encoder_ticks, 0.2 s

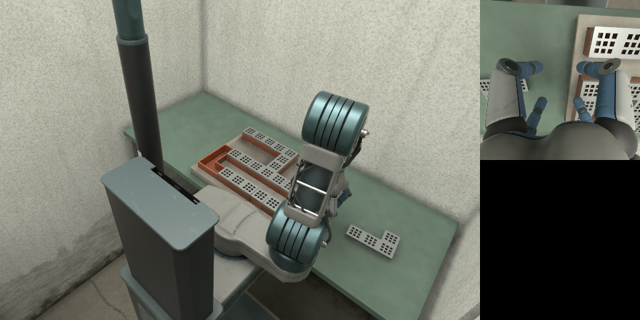R joints 86 -97 3 133 -1 45 -37, 341 -110 97, 0 1 -100, 66 75 0, 87, tips 0 -53 157, 53 0 157, 0 53 157, -53 0 157. Torso joints 565. Base. Camera -361 -329 857, 59 47 -66, 66 -75 6
3026,945,2078,3557,2040,2557,1629,87,0,-53,157,53,0,157,0,53,157,-53,0,157,565,0,0,2048

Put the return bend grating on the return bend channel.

3048,1057,2117,3509,2048,2566,1484,88,0,-53,157,53,0,157,0,53,157,-53,0,157,565,0,0,2048
